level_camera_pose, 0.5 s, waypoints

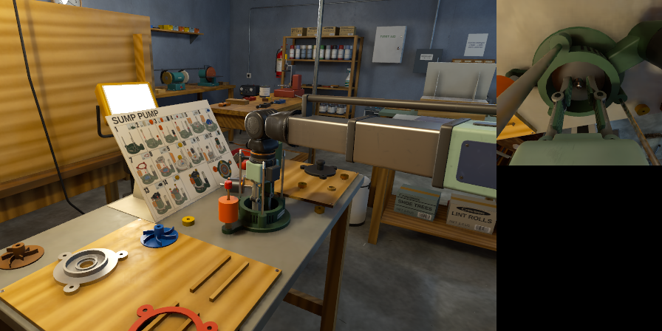R 42 384 780, 0 100 0, 71 0 70, 24. Base. Camera 406, 1 32 95, 100 -2 0
R510596445500600500571500570024 B500500500

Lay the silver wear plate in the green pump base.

R509580444500600500572500570025
